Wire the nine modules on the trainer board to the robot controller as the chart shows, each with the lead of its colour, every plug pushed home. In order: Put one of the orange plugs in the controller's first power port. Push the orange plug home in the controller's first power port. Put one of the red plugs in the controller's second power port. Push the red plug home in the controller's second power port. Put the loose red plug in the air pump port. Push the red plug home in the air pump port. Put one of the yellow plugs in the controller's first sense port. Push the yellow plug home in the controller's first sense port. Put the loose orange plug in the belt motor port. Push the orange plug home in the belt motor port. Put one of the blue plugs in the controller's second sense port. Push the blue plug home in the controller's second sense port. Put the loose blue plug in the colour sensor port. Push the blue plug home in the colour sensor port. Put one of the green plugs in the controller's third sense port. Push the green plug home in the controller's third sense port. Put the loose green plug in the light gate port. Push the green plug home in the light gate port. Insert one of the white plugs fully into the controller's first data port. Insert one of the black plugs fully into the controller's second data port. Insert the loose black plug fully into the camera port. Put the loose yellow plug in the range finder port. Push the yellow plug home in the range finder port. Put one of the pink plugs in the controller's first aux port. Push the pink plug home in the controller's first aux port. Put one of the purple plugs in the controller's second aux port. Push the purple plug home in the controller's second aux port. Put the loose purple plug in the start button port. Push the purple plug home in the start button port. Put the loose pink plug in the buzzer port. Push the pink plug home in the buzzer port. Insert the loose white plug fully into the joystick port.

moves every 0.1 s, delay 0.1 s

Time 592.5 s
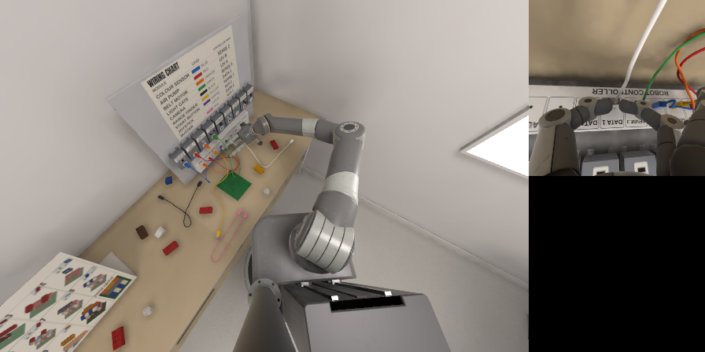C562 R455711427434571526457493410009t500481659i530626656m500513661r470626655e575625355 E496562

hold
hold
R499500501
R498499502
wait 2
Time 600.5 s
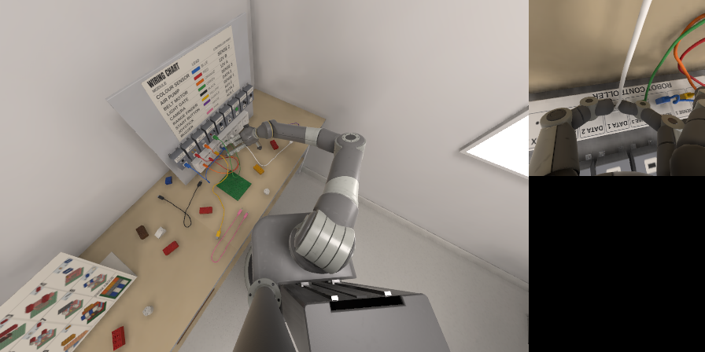C562 R456714427427563528450479416006t500483658i530625657m500512659r470623658e579635351 E496562

R497500501
R496500502i500502498
R495500503i500502498
R495500503r500500501
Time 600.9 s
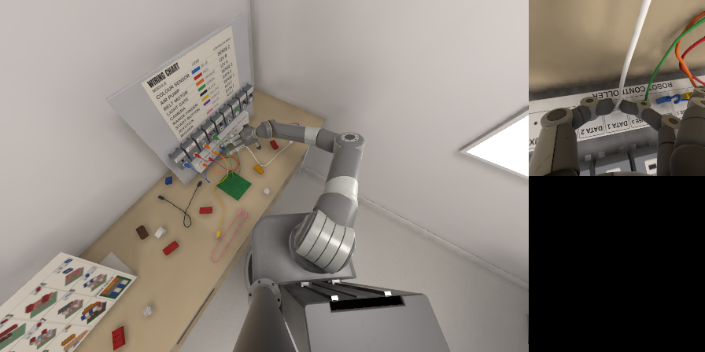C562 R455714428427563528450479416007t500483658i530623659m500514660r470624657e578636352 E496562

R495500503
R494499504r500500501
R491499505i500503497
R489498505
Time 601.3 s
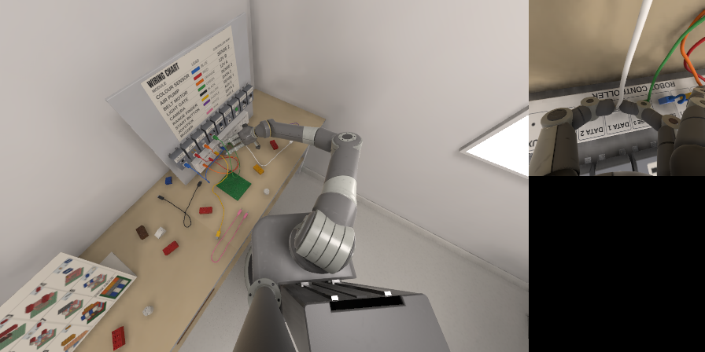C562 R453714429427563528450479416006t500485657i530623659m500514660r470625657e576636353 E496562

R489498505r500501499
Rt500498502i500502498m500498500r500501499
R494497502t500501500i500499501m500494498r500498501
R497497499t500503499i500495504m500490496r500495504
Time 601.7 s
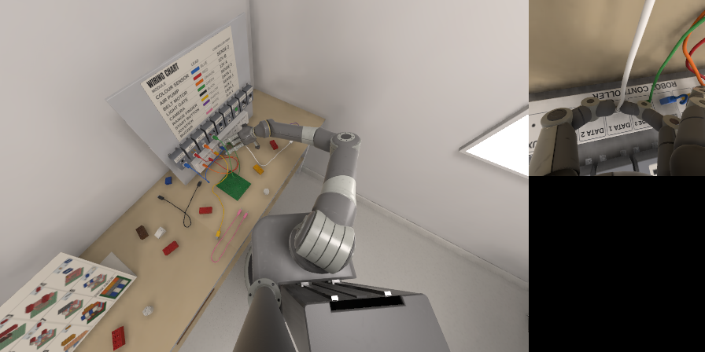C562 R452714429427563528450478416005t500485655i530622659m500514658r470623659e575636353 E496562

R497497499t500505499i500492506m500490495r500492506
R498498500t500504500i500491507m500492497r500494505
Rt500503501i500492506m500495498r500496503
R498499501t500502501i500492505m500497499r500498501
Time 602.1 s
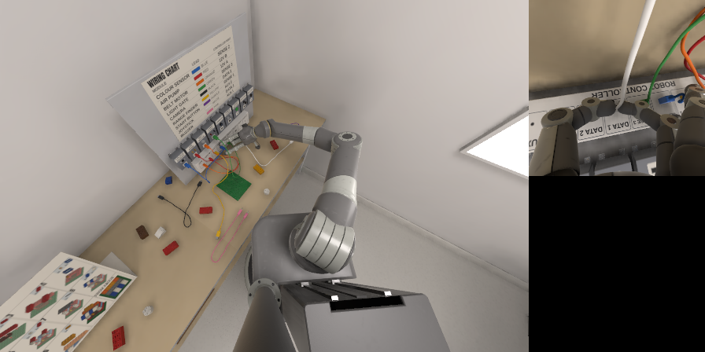C562 R453714429427563528450479416001t500486655i530614666m500510658r470611669e576636353 E496562

Rt500501501i500495504
Rm500498499r500501499
R498499501t500500501i500497502m500499499r500501499
R499497500t500497502i500500499m500502500r500504497
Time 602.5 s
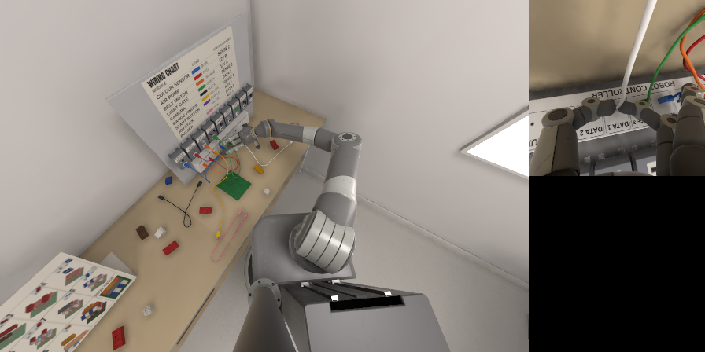C562 R453714429427563527450479416001t500486656i530611668m500511659r470609669e576636353 E496562

R502495498t500491503i500508494m500508501r500510492
R509489494t500487503i500512491m500512501r500513490
R517483489t500490501i500512490m500511501r500512491
R526475483e530479487
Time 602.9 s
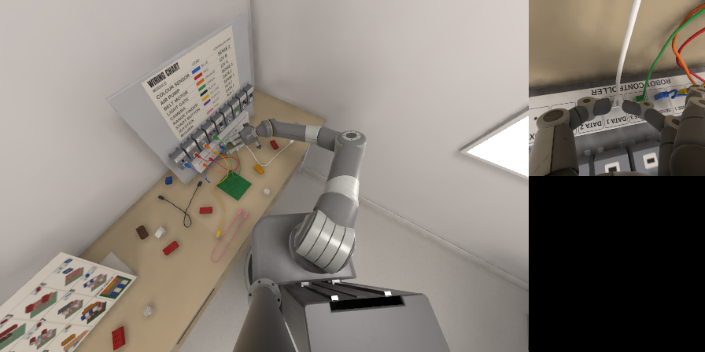C562 R456710427427563528450479416020t500477659i530620662m500520660r470620661e579633352 E496562

R532469479t500497499i500504496e538476480
R537464476e541473475
R538462474r500502498e541472471
R535464472e537476471
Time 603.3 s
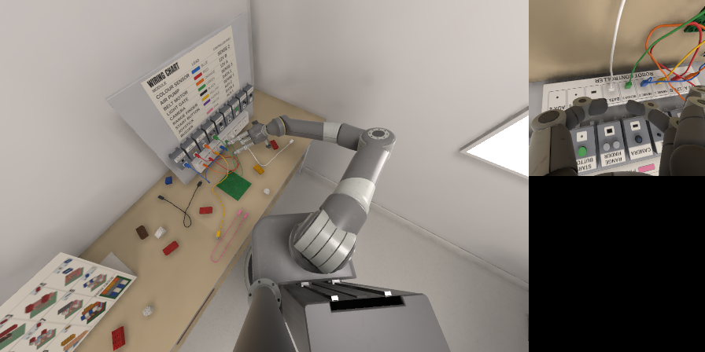C562 R471696417427563529449479416028t500474657i530621661m500525660r470623659e594621344 E496562

R528466469499498499500e532476470
R514472464499497497500i500505496e519472479
R497481458498495495500
R478489451497494494500
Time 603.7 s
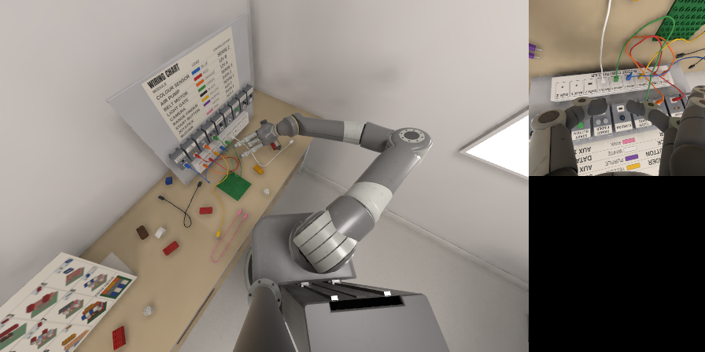C562 R480683403429565526451480415028t500473658i530623659m500525660r470623659e607609333 E496562

R466494447497493492500i500501499
R460498444497492491500e464456520
R458499443497492491500e460465521
R458499443498493491500e457471521
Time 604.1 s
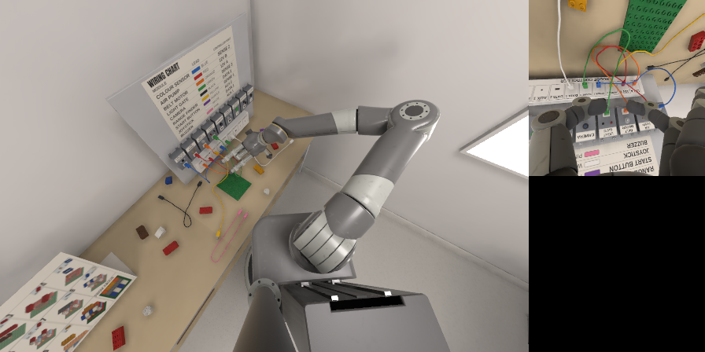C562 R466681379435574517457482411028t500473658i530625657m500525660r470623659e597589337 E496562

R458499443498493491500e453477522
R458499443498493491500e449482522
R458499443498493491500
R458499443498493491500
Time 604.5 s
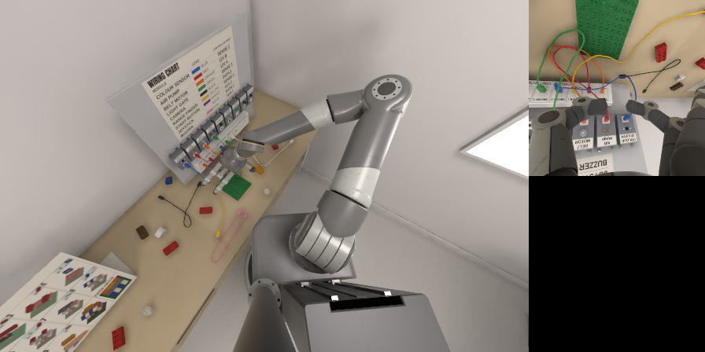C562 R447681353444583508465486408029t500473658i530625657m500525660r470623659e577578346 E496562

R458498443498493491500
R458498443498493491500e431492511
R458499445499493492500e431497507
R457502454500494494500e433501503
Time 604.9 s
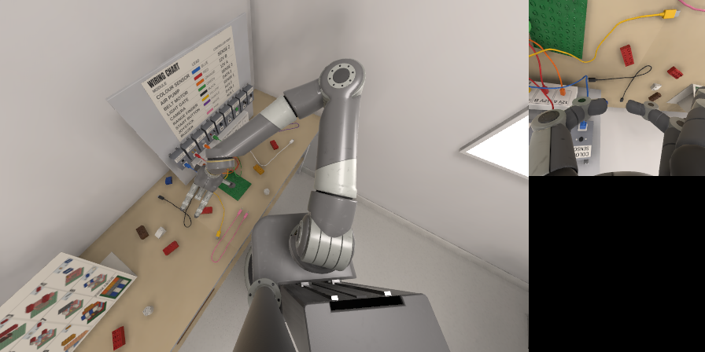C562 R429680328456590501472488405029t500473658i530625657m500525660r470623659e547573353 E496562

R455506466500495497500e440507501
R453510484500496503500e455516503
R451514499501497508500e465525505
R449518512502499512500e474533508
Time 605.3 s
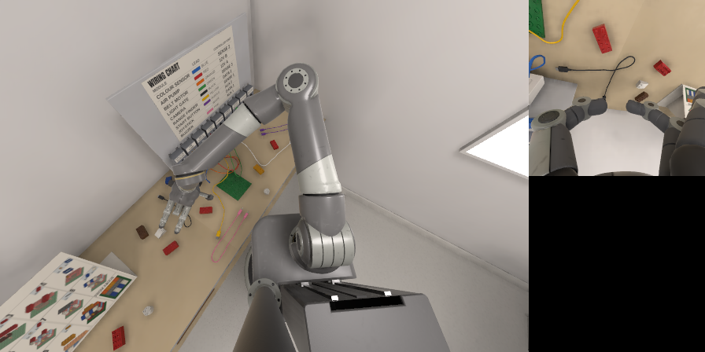C562 R409684316457590499479489403029t500473658i530625657m500525660r470623659e521576354 E496562

R447521519502499515500e481540510
R448521522502499516500e485546510
R450521523502499515500e485549508
R454524523502500513500e487550506
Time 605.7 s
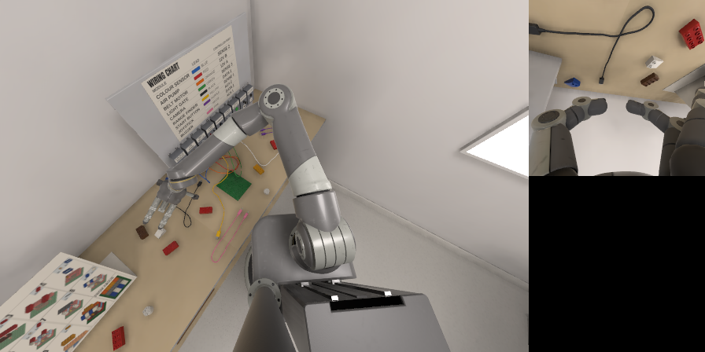C562 R385693323440580500483487402029t500473658i530625657m500525660r470623659e509592357 E496562

R459526521501500511500e488547503
R469525518501500507500e489539500
R479522516501500504500e490528498
R487516512
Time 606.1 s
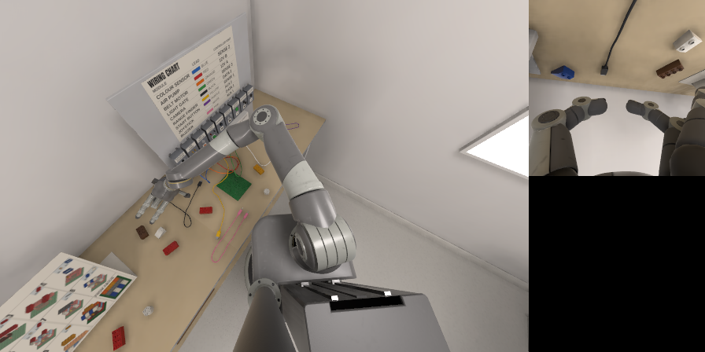C562 R368703330431573501485487402029t500473658i530625657m500525660r470623659e502610357 E496562

R493510508
R497505504
hold
hold
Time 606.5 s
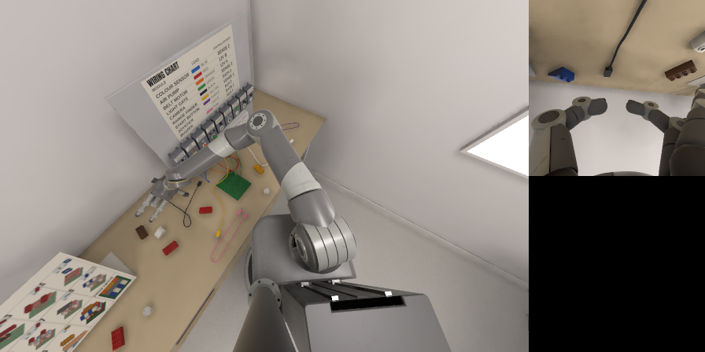C562 R365707333430572501485487402029t500473658i530625657m500525660r470623659e499614356 E496562

hold
hold
hold
R501500501
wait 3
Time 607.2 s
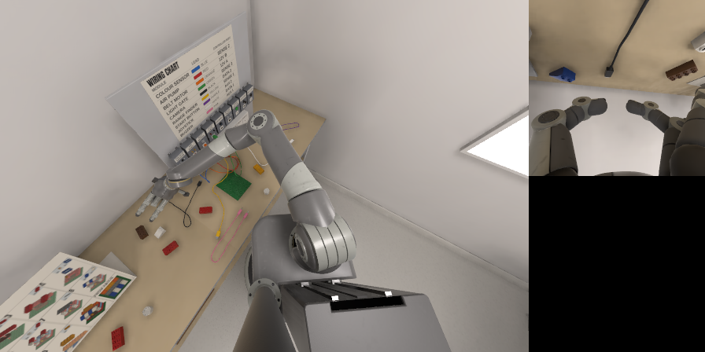C562 R365707334430571501485487402029t500473658i530625657m500525660r470623659e499614356 E496562

R499504500t500501500
R498511501500499501500
R497520502500497501500
R497527503500496500500
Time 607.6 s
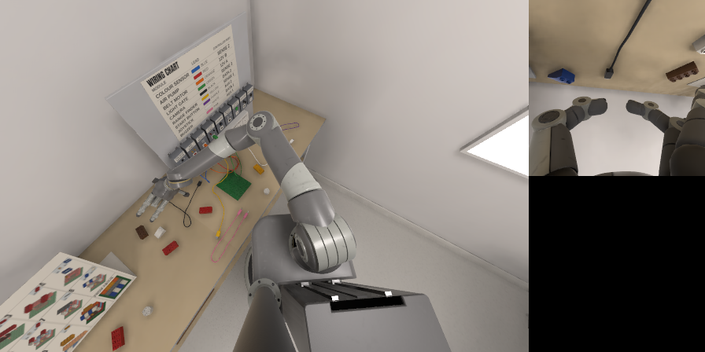C562 R364709334430571501486487402028t500473658i530625657m500525660r470623659e499616356 E496562

R495530503501496500500
R493530502500497500500
R492525502500498500500
R492517502500498500500
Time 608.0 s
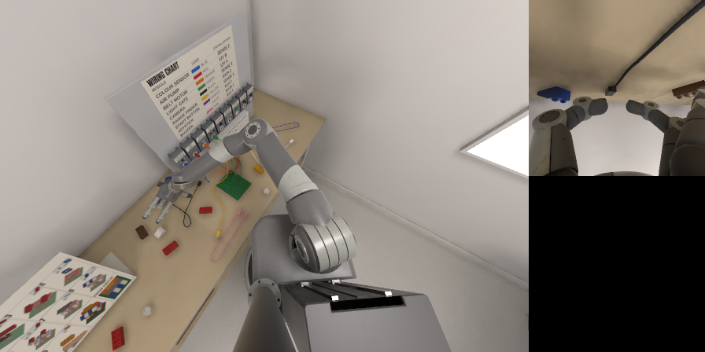C562 R362722335430571497491487401028t500474657i530625657m500525660r470623659e494623354 E496562

R493510502
R494505501
R498504500
R499502500
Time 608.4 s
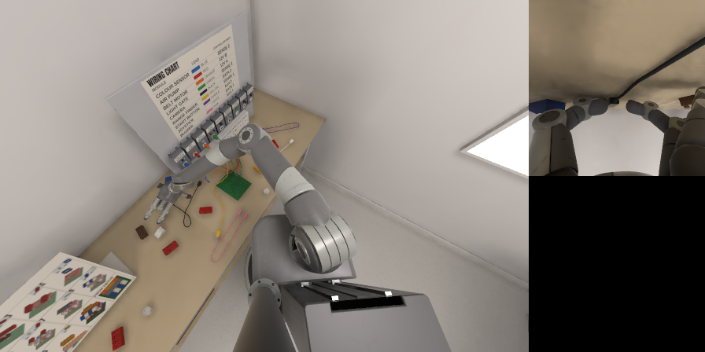C562 R359727335430571495493487401028t500474657i530625657m500525660r470623659e490625351 E496562

R500502500m500499500
Rt500499501
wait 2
R500500499t500499502
R501498499
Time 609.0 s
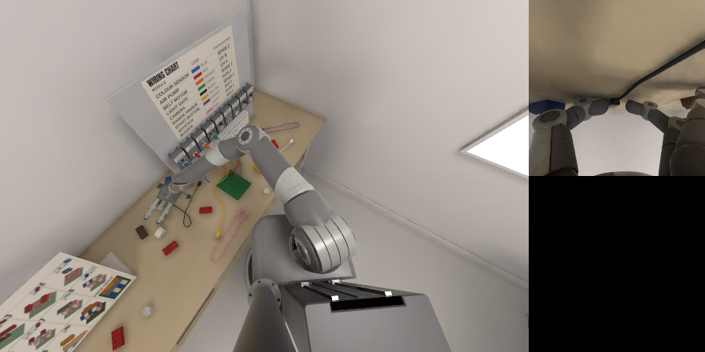C562 R358728336430571496493487401026t500474657i530625657m500524660r470623659e489625351 E496562

R502498499t500499502
R502499499
R501501499t500500499
R501503499
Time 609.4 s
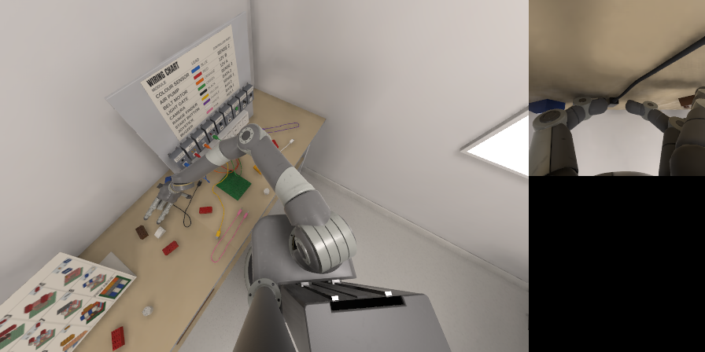C562 R359727335430571496493487401027t500473659i530625657m500524660r470623659e490625351 E496562

R501503500
hold
hold
Rt500504501m500495500r500502498
hold
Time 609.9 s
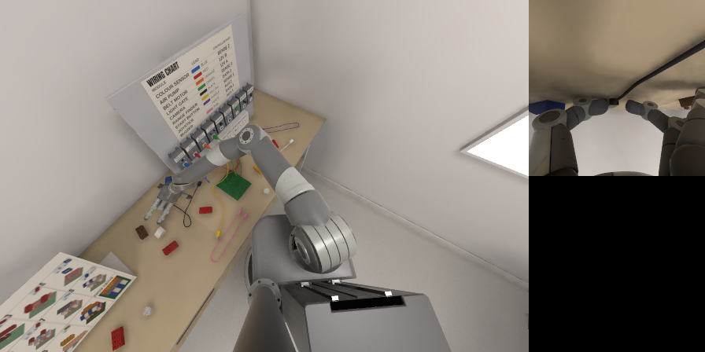C562 R359728335430571496493487401026t500474657i530625657m500524660r470623659e490626351 E496562

Rt500504501m500494500
Rt500504500m500494500
Rm500495500
Rt500503500m500494500
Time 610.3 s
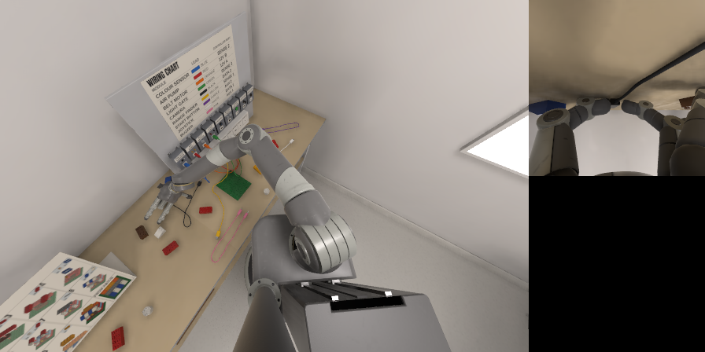C562 R359728335430571496493487401014t500479658i530625657m500516661r470622659e490626351 E496562

Rt500503500m500494500
Rt500499500m500499499
Rt500505497i500497503m500490493r500500499
Rt500512493i500493506m500480486r500497502
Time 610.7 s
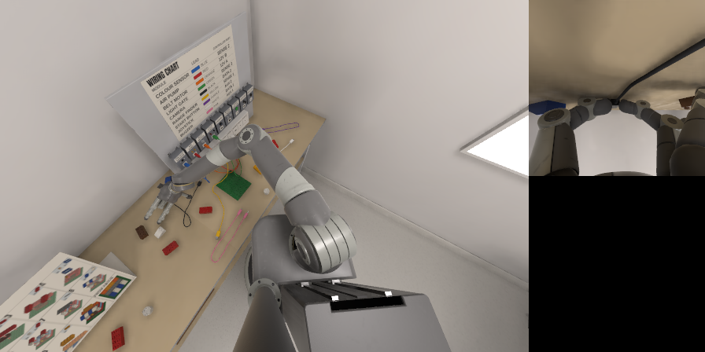C562 R359728335430571496493487401010t500480658i530625657m500513661r470622659e490626351 E496562

Rt500516490i500493506m500474482r500494505
Ri500492506m500475482r500494504
Rt500519489i500492506m500473482r500495503
Ri500492506r500497502
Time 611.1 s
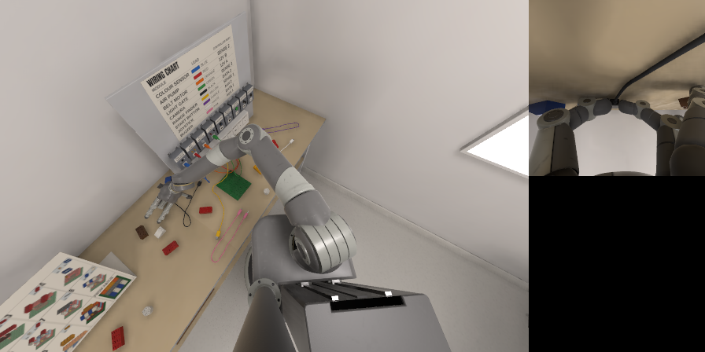C562 R359728335430571496493487401009t500480658i530619662m500512660r470611668e490625352 E496562

Ri500492506r500500499
R500503500
Ri500492506r500503498
R500500501
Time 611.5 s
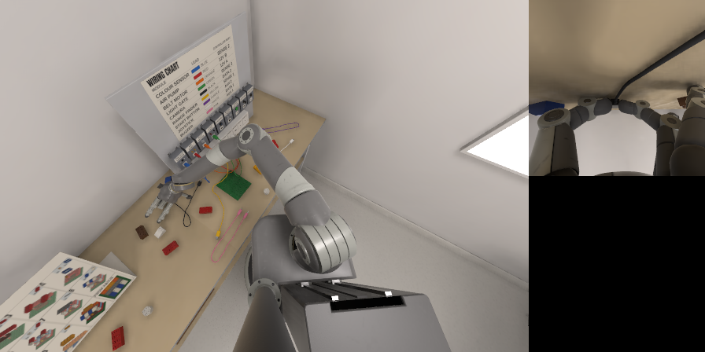C562 R359727335430571495493486401009t500480659i530617664m500512660r470604673e490625352 E496562

R499497501
R499493501i500492506r500503498
R500489501i500492505
R500485501t500517488m500475483
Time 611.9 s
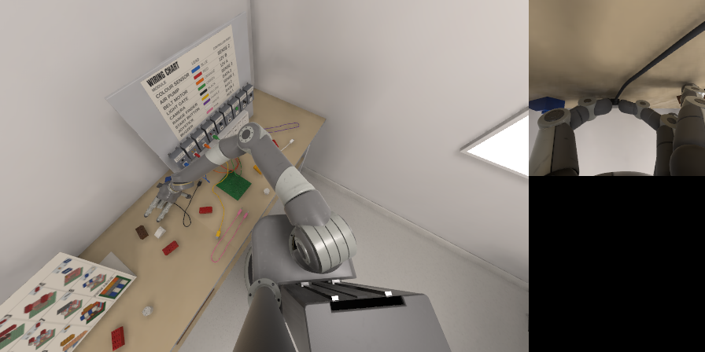C562 R359725335430571495493486401009t500480659i530610669m500513660r470605672e490624352 E496562

R500482500t500514491i500496503m500480488r500501499
R500483500t500511493i500492504m500485491r500500499e503491502
R500486500t500509494i500494503m500487493r500502499e504492502
R500492500i500498501r500505497e502495501
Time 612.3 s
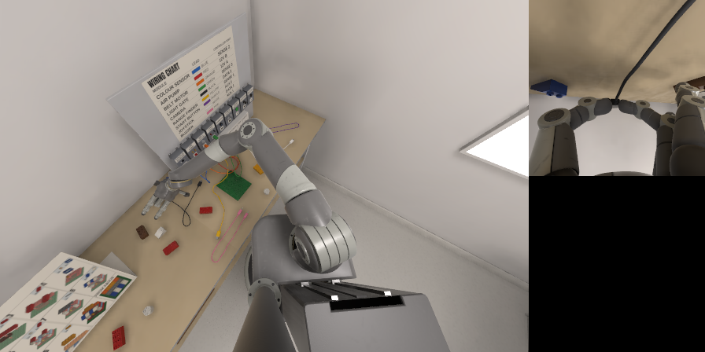C562 R359719335430571496493487401009t500480659i530601674m500513661r470601675e491620353 E496562

Ri500497501e500497500
hold
hold
R500499500i500509495r500506496
Ri500516491
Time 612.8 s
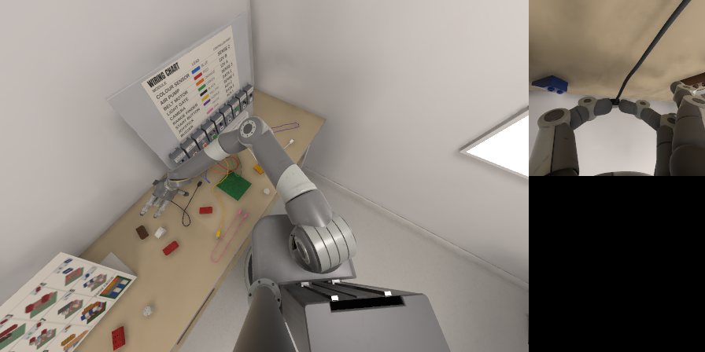C562 R359718335430571496493487401009t500480658i530597675m500513661r470606672e492618353 E496562

Ri500516490r500506496
Ri500515489r500506495
Ri500514489r500506495
Ri500511491r500506495
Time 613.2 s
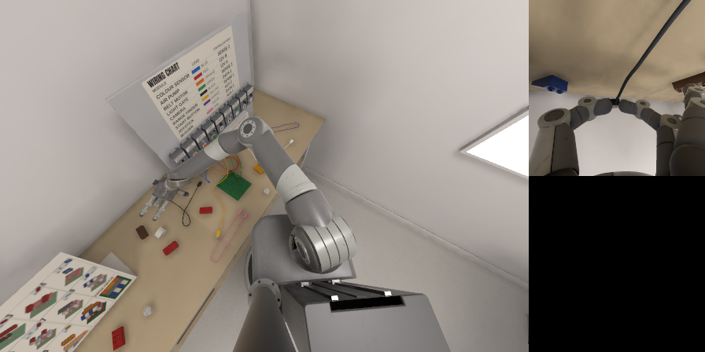C562 R359718335430571496493487401009t500480658i530615665m500513661r470612667e492618353 E496562

Rr500506495
Ri500503497
hold
hold
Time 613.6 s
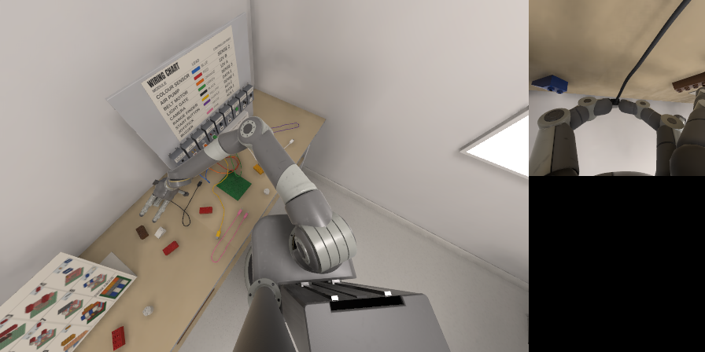C562 R359718335430571496493487401009t500480658i530626656m500513661r470612667e492618353 E496562

R501490500
R501478499
R503461497500500501500
R506446493500499501500
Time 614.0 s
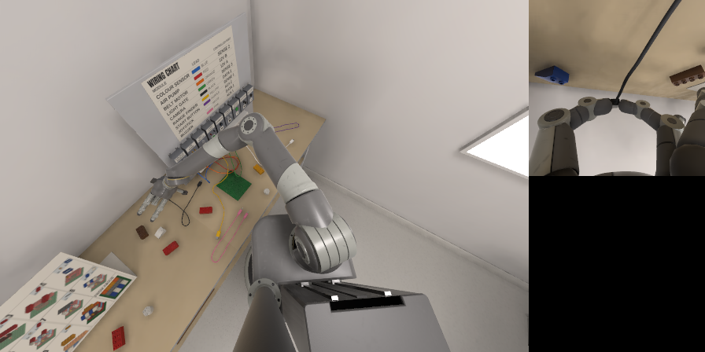C562 R360711335430571496493487401009t500480658i530626655m500513661r470612667e492614353 E496562

R512431488e518446501
R516422481500498500500e521440497
R520419477500497501500e526438493
R523419474500496501500e530439489
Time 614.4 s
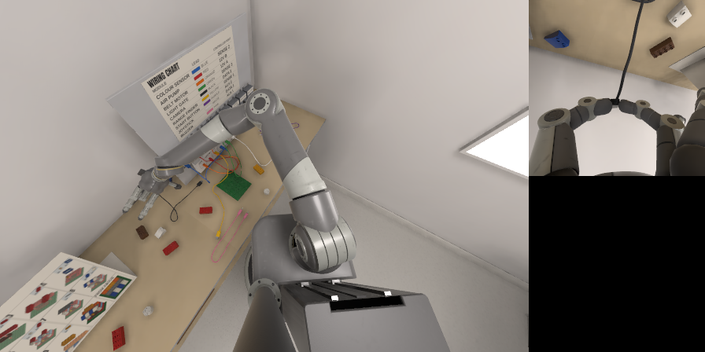C562 R365680329428570495495487401009t500480658i530626655m500513661r470612667e500593353 E496562

R524419472500496500500e532445487
R524419472500496500500e534453486
R524419472499496500500e535461487
R523419472499497500500e534470488
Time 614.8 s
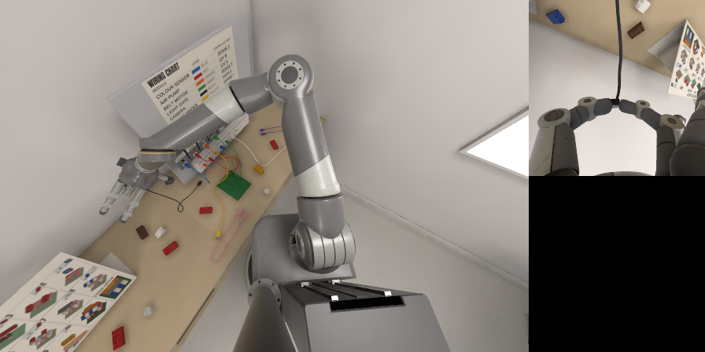C562 R376644317428569492500488401009t500480658i530626655m500513661r470612667e514568348 E496562

R523418473499497500500e532476489
R523419473499496500500e529481490
R524421475500496500500e526484490
R525427479
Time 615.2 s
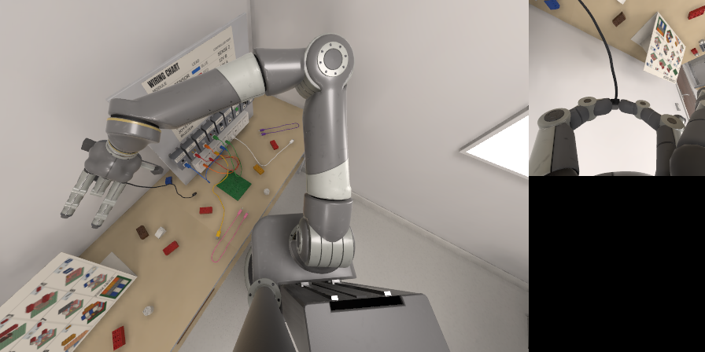C562 R386609305428568488504488401009t500481658i530626655m500513661r470612667e529556342 E496562

R525440487
R525455496
R524474507499501500500
R524488516499503500500
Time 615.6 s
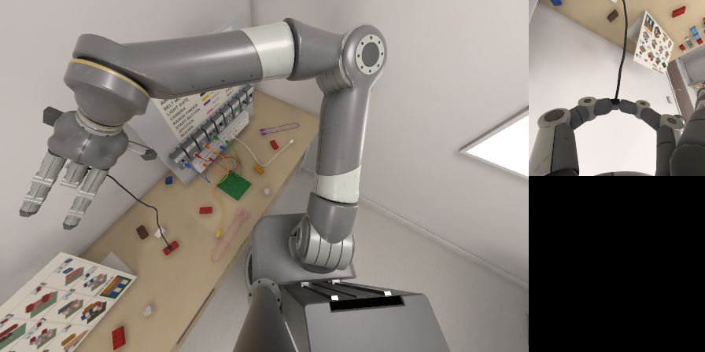C562 R397585301428568488505488401009t500481658i530626655m500513661r470612667e540550338 E496562

R527496521499505500500
R532498524499506500500
R538499527500507500500e540511499
R543500530500508500500
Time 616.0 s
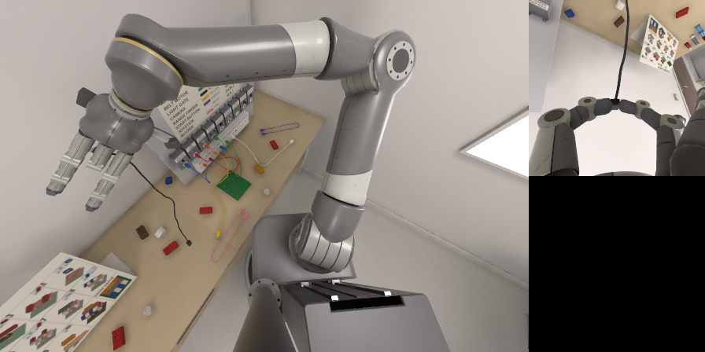C562 R410583311427568493497487401009t500481658i530626655m500513661r470612667e554552337 E496562

R550500533500509500500
R556500534500509500500
R563500536500510500500
R569500539500512500500
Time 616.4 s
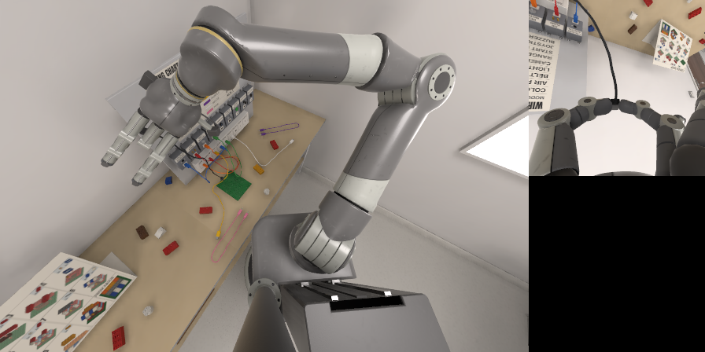C562 R433584326426567503484487402009t500481658i530626655m500513661r470612667e577559334 E496562

R573500542500512499500e560531471
R576500544500512499500e555533467
R574500546500513499500e549530463
R572500548500514500500
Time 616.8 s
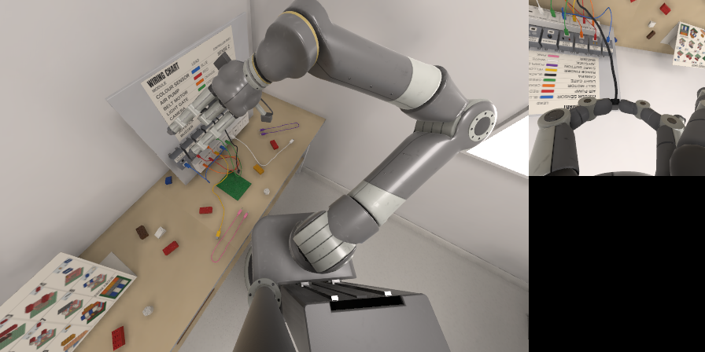C562 R466583345427566517467487407009t500481658i530626655m500513661r470612667e604573321 E496562

R568500550499514500500
R565500553500513499500
R560500557500513499500
R555500560500514499500e508504486
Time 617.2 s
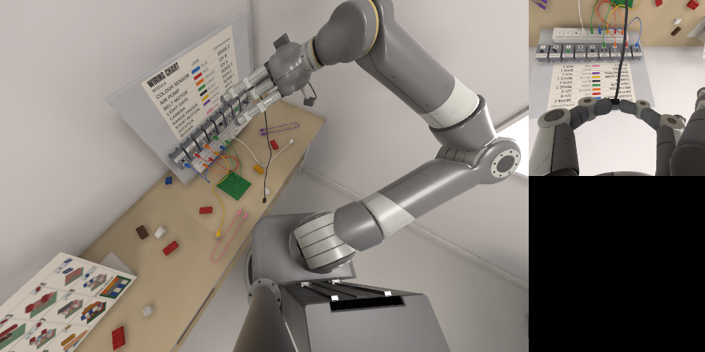C562 R495583367431565531449487415009t500481658i530626655m500513661r470612667e619584306 E496562

R550500563500514499500e503500494
R546500566501514500500
R543501568501514500500
R540500570501514499500
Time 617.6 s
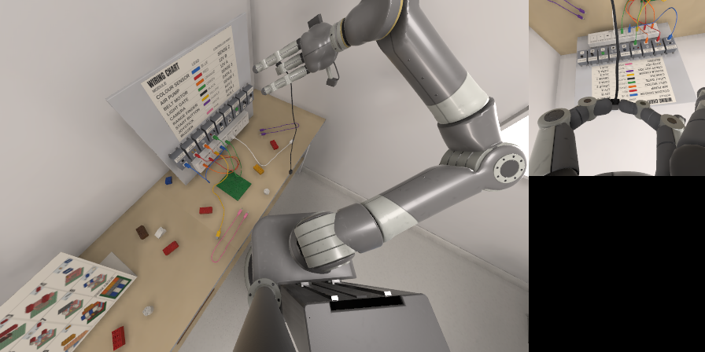C562 R517584395438565544434486426009t500481658i530626655m500513661r470612667e621586302 E496562

R537500569501513500500e488493519
R535500567501513500500e487496522
R534501562501513500500e487495521
R532500556501512500500e486494520
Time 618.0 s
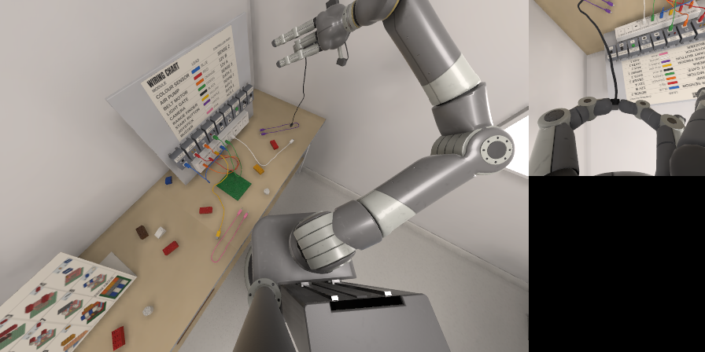C562 R533583425446565554422486440009t500481658i530626655m500513661r470612667e616583310 E496562

R530500550502510499500e486496520
R529500546502509499500
R527500540501509500500
R525500534501508500500
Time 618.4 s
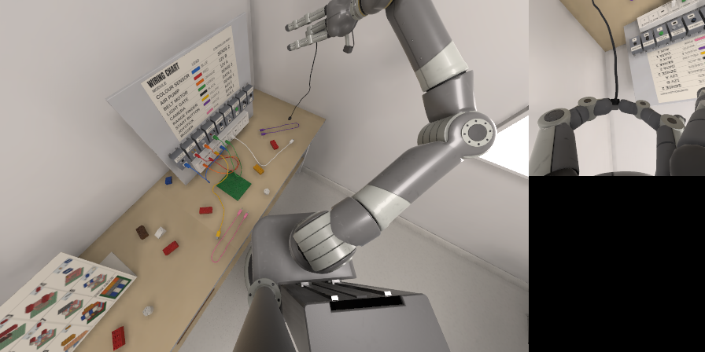C562 R547584446454564562414486451009t500481658i530626655m500513661r470612667e610581319 E496562

R523500529501507499500
R520500525501506500500
R516499520501505500500
R514500515501504499500e494502508
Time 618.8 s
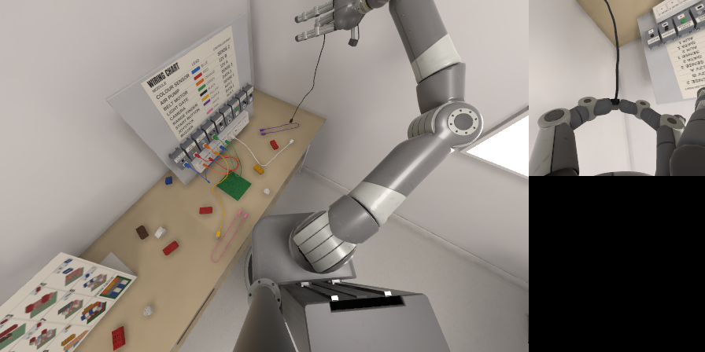C562 R556584458460564566410486459009t500481658i530626655m500513661r470612667e605580324 E496562

R509499510501503499500
R506500507
R503500504
R501500501500501500500
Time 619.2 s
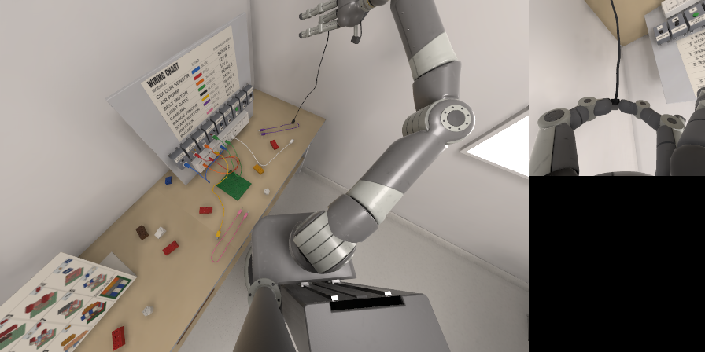C562 R560584463462564567409487461009t500481658i530626655m500513661r470612667e603580327 E496562

hold
hold
hold
hold
